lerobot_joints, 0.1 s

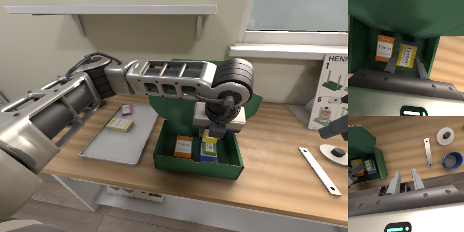R joints 89 57 -57 124 -91 104 54, 403 -208 212, 37 7 -93, 20 -98 0, 30. L joints 91 19 -84 110 -107 100 99, 420 26 108, 34 7 -94, 17 -99 -1, 40. Torso joints 274. Base. Head 20 39. Camera 121 30 399, 73 27 -62, 35 -94 0
{"right_j1.pos": 88.5, "right_j2.pos": 56.5, "right_j3.pos": -57.4, "right_j4.pos": 124.4, "right_j5.pos": -91.4, "right_j6.pos": 103.8, "right_j7.pos": 53.6, "right_grip.pos": 27, "left_j1.pos": 90.8, "left_j2.pos": 18.6, "left_j3.pos": -83.9, "left_j4.pos": 110.5, "left_j5.pos": -107.4, "left_j6.pos": 100.1, "left_j7.pos": 99.0, "left_grip.pos": 37, "t1.pos": 274.3, "forward.pos": 0.0, "left.pos": 0.0, "turn_left.pos": 0.0, "pan.pos": 20.4, "tilt.pos": 38.6}

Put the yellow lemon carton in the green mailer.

{"right_j1.pos": 88.5, "right_j2.pos": 56.6, "right_j3.pos": -57.4, "right_j4.pos": 124.4, "right_j5.pos": -91.4, "right_j6.pos": 103.7, "right_j7.pos": 53.5, "right_grip.pos": 27, "left_j1.pos": 88.1, "left_j2.pos": 17.1, "left_j3.pos": -86.3, "left_j4.pos": 109.2, "left_j5.pos": -111.0, "left_j6.pos": 97.9, "left_j7.pos": 100.9, "left_grip.pos": 28, "t1.pos": 274.3, "forward.pos": 0.0, "left.pos": 0.0, "turn_left.pos": 0.0, "pan.pos": 20.4, "tilt.pos": 38.6}
